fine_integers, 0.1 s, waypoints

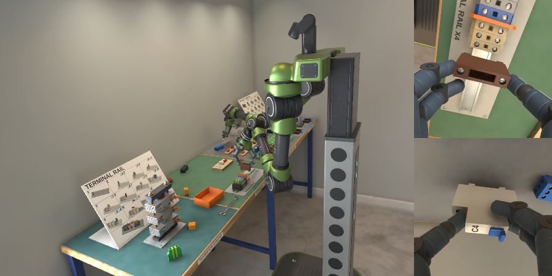R 764 -534 83, 34 -4 -94, -8 99 -7, 32, tips 0 -25 145, 12 17 144, -12 31 147. L 381 -18 106, -1 1 -100, 99 17 -1, 48, tips 0 33 145, 12 -36 147, -12 -28 146. Base. Camera -293 1404 779, 51 -80 -31, -86 -51 -10
76396,-53441,8318,-1275,27978,-731,3178,0,-2511,14482,1152,1698,14437,-1151,3056,14700,38146,-1784,10628,-20179,-23942,6,4825,0,3317,14494,1151,-3631,14688,-1151,-2804,14628,0,0,0

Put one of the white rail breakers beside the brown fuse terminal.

76391,-53429,8352,-1477,27950,-706,1764,0,-1900,14397,1152,1956,14540,-1151,1885,14413,38079,-1500,6181,-20192,-23967,-94,3386,0,2688,14380,1152,-2551,14501,-1152,-2788,14632,-4,36,1
